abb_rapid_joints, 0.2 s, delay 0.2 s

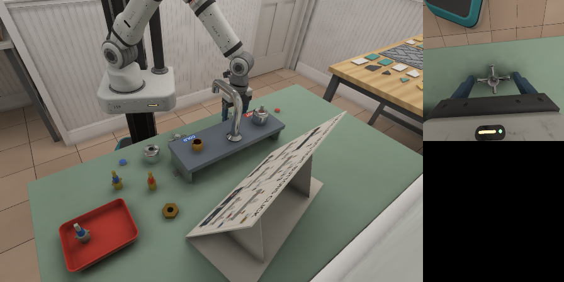R joints -57 34 103 0 43 32, 355 447 838, 0 0 -100, -42 91 0, 90. Torso joints 421. Camera 1096 201 1414, -72 15 -68, 16 99 5
MoveAbsJ [-56.7,33.6,103.0,-0.2,43.2,32.2], vmax, fine, tool0;
g_MoveTo 89.6;
Set_torso [420.9];

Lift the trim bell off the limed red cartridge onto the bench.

MoveAbsJ [-56.4,30.9,101.0,-0.2,47.9,31.9], vmax, fine, tool0;
g_MoveTo 73.6;
